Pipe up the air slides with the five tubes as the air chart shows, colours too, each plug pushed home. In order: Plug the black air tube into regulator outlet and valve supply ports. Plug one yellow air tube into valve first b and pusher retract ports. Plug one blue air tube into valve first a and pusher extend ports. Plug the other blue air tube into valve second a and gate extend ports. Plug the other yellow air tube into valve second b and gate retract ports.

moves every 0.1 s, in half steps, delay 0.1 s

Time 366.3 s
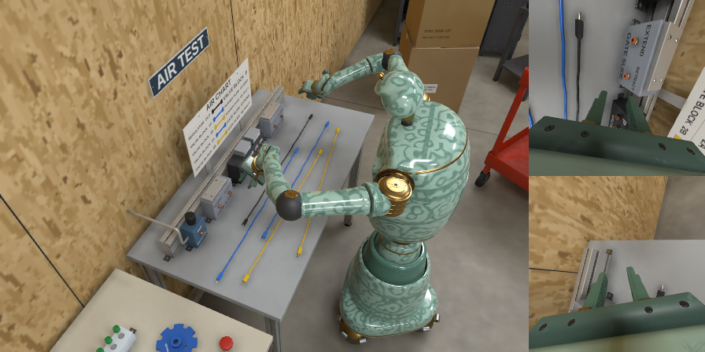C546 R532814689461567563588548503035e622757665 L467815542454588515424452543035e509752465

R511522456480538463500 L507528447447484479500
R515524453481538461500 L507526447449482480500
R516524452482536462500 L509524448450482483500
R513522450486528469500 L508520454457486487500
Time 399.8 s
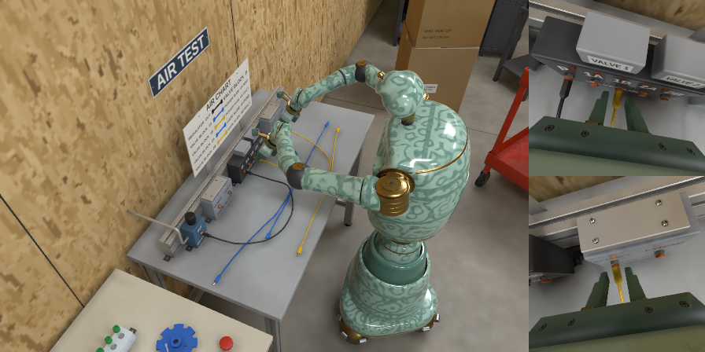C546 R502824645454586521542501591029e595764656 L478826592451584523543500591029e518770509

R531460499500508500500 L513458457500492500500e478468462
R538462501500518500500 L513460445500482500500e479464456
R544466504500528500500 L513466434500472500500
R544472507499534497500 L512474426498466499500
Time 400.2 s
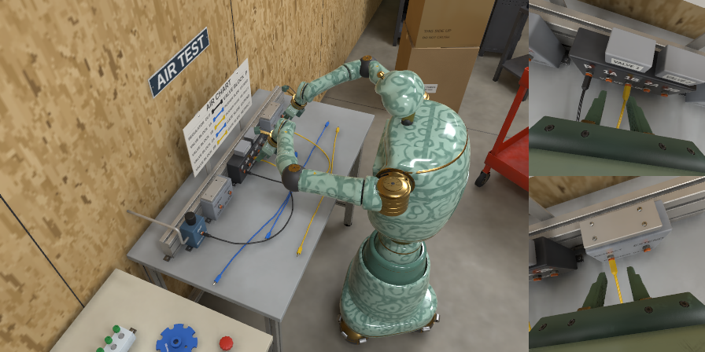C546 R508816645455586524548501588036e600760659 L481818584449584520537500593036e514763501

R546480508499538497500 L512480422498462499500
R549484507500538500500 L512484422498460499500
R549488507500538500500 L511488421498460499500
R548492509501538498500 L512490419498462499500
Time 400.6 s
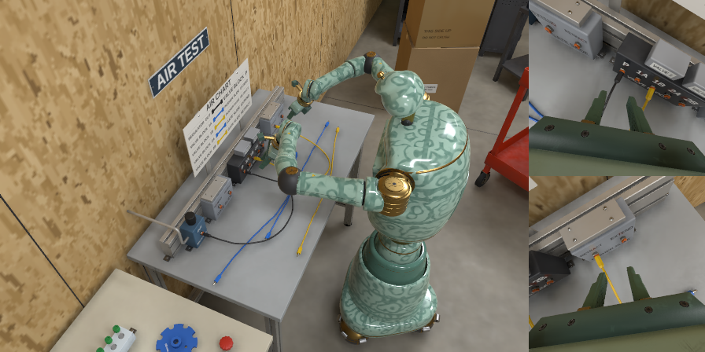C546 R518811646463586534569501572036e603757660 L483813568446584506511500599036e511758493

R548496509501538498500e506478501 L512496419499462497500
R548498509501538498500e504478500 L512498419499460497500
R550500510501540498500e504484500 L510500418498460499500
R548502509499538497500e503494502 L509504420498462499500
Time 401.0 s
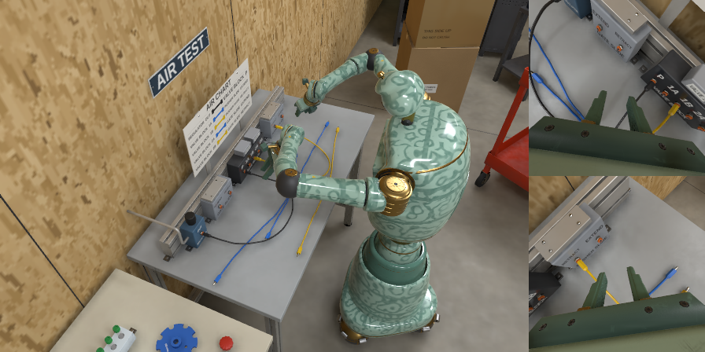C546 R528810648474586543587501550036e605753661 L485812550447584491482500598036e510752484

R548506509498538499500e504492500 L511506421498462499500
R548508509500538500500e506494501 L511508421498460499500
R548508509501538498500e504490500 L511506421498460499500
R550514510499538497500 L512514419498460499500
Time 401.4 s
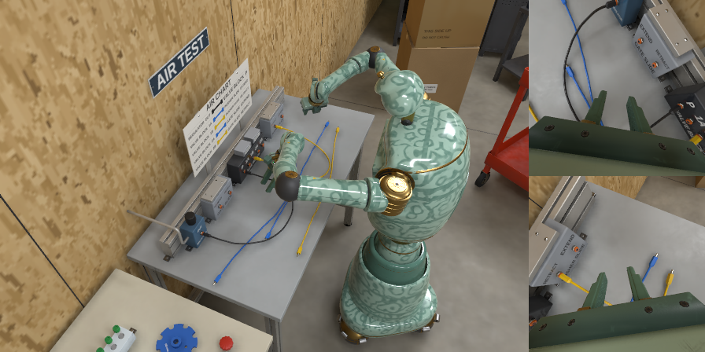C546 R538811650487586548597502524036e606751661 L487813533451584476456500590036e510747477

R544514511500538500500 L507516423498462499500
R543520509501538498500 L508520429499462497500
R539520508501538498500 L507520435500460500500
R534522508500538500500 L506522441500460500500
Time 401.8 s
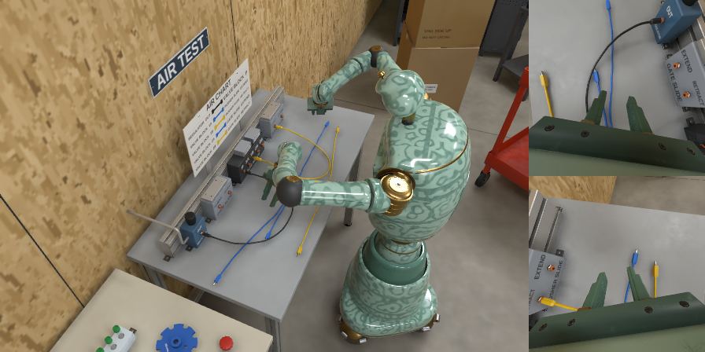C546 R548815653502587550600501496036e608750661 L489817517461584463432501573036e510745469

R532524509500538500500 L507522451498462499500
R526524508498536499500 L506524462498464499500
R518524508498530499500 L502524471500470500500
R512522507500522500500 L502522480500476500500
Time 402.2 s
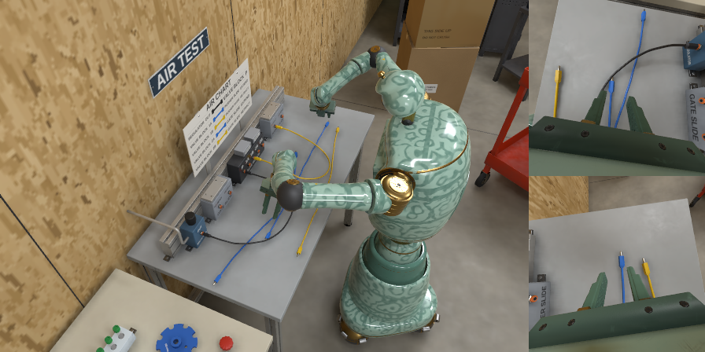C546 R555820654515587547595501468036e607751661 L490822506473584453414501551036e510745466

R508512502500512500500 L501512489
R503504499500504500500 L502504497500496500500
hold
hold
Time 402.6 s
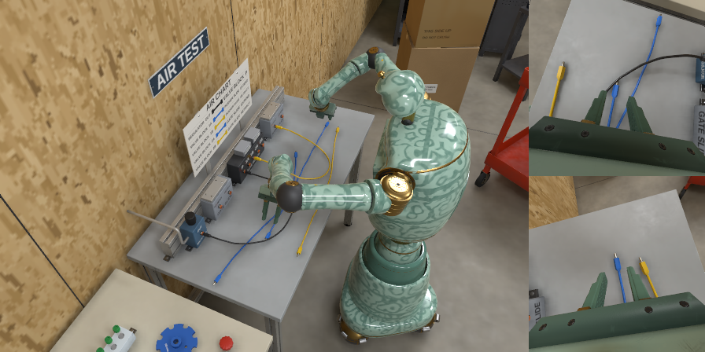C546 R557823655521587545591500458036e606752661 L490825503478584451409500541036e510746466

R507516516 L496518486500502500500
R514536529500498500500 L493538473
R514548529 L494550471501502498500
R510548522 L495550476501504498500
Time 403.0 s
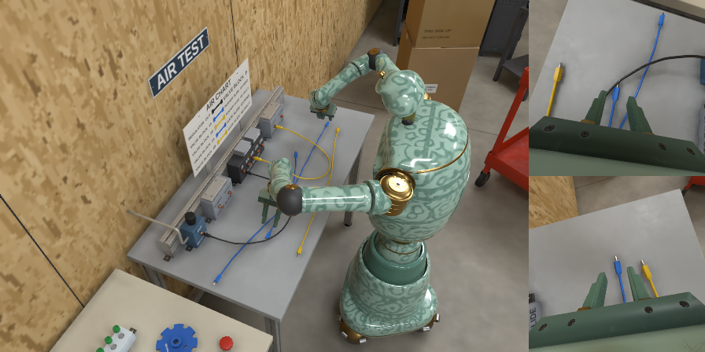C546 R558827658521587545591500458036e608754662 L490829500478584451409501542036e510749464

R509546517502498501500 L496546484500504500500
R507538508 L498536492
R503528502 L499528497500502500500
R500518500 L500518500
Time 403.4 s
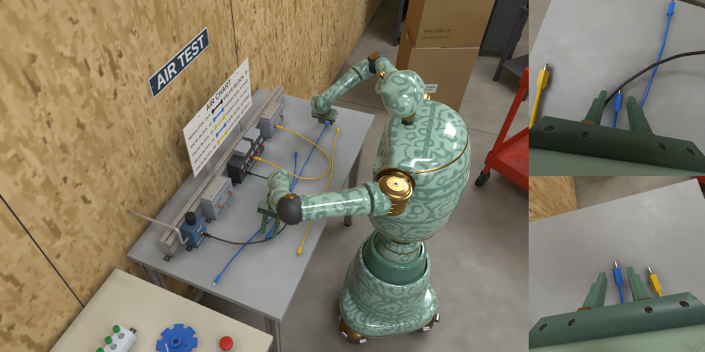C546 R559837662520587546591501459036e609759662 L488839497478584451410501544036e510756461

R500510500 L501510498
L503504499
hold
hold
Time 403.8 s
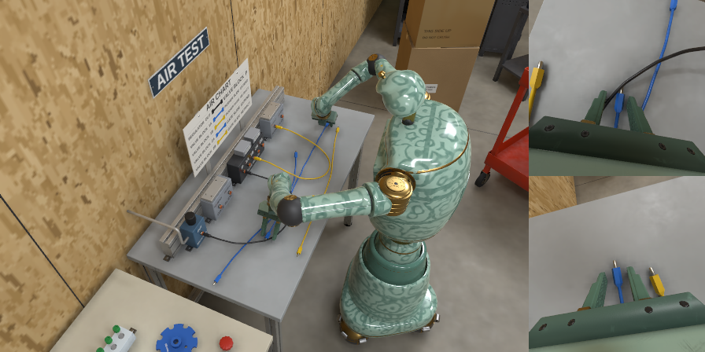C546 R559840662520587546591501459036e608761662 L488841497477584451410501544037e510758462

L502480501
L502456504
L503438515500498500500
L507434525500494500500
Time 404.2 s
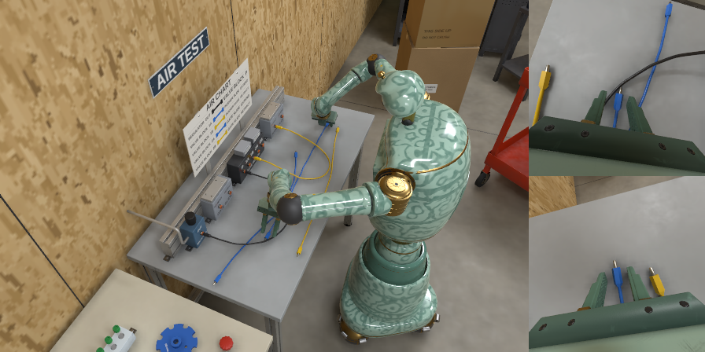C546 R559840662520587546591501459036e609761662 L489835497477584451410501544036e510755461

L507446532499494502500
L506464533499494502500
L504482521
L502494508
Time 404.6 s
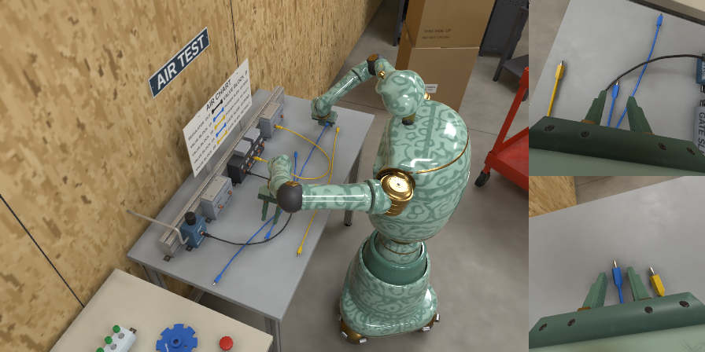C546 R559840662520587546591501459036e608761662 L490825504478584450409500540036e510747466

hold
hold
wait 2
L504528498
L509556496
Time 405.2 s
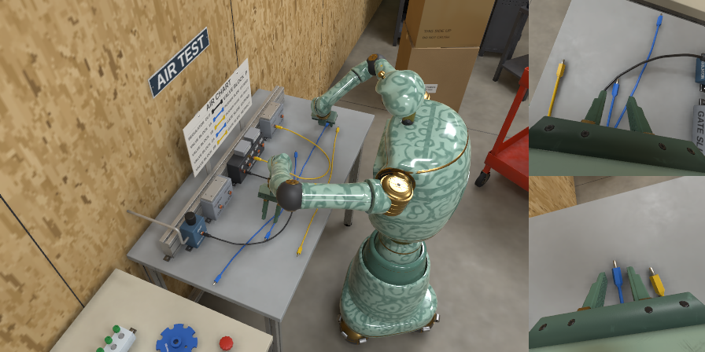C546 R559840662520587546591501459036e609761662 L490825504478584450408500540036e510746467

L507564495499500497500
L504556498
L503542499
L502526501
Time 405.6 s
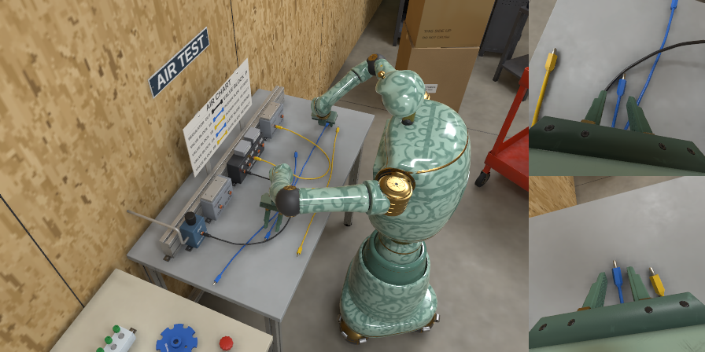C546 R559840662520587546591501459036e609761662 L491839503480584450408502540036e509755469

L502514501
L500508500502500501493
L496508502
L487508502
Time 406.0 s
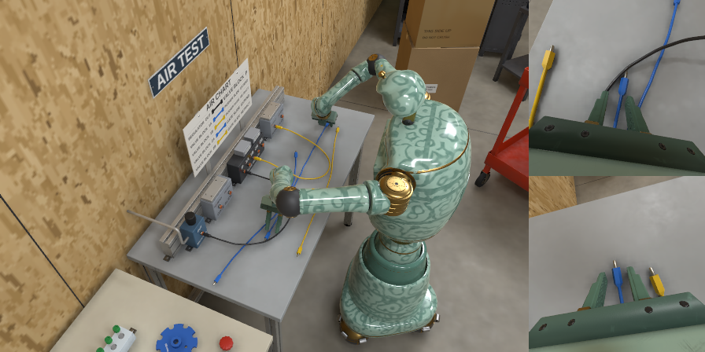C546 R559840662520587546591501459036e608761662 L492840503480584449409502541030e509756469

L482506487
L478506469
L481510461
L487512467
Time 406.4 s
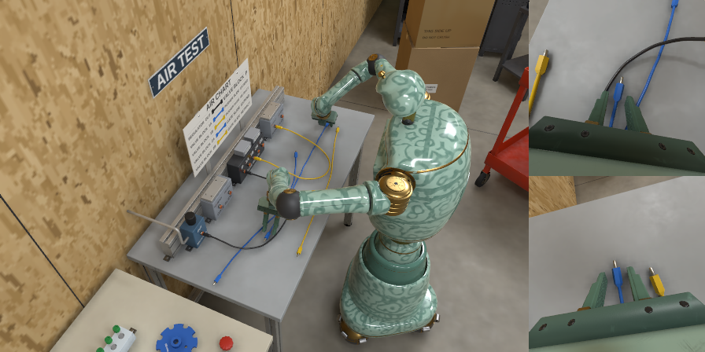C546 R559840662520587546591501459036e608761662 L489840501480584450408502540030e509757467

L491512479
L495512485
hold
hold
